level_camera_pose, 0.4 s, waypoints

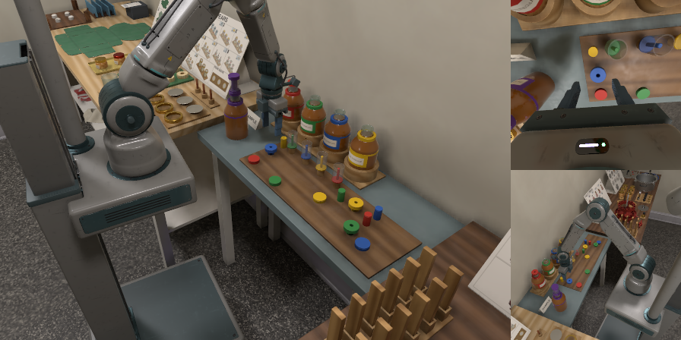R 41 707 1140, 1 100 1, 55 0 -83, 60. Base. Camera 816, -1 61 79, 100 2 0
R510677535501600501555500417060 B500500500

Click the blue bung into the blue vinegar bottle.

R510696533501600500555500417060
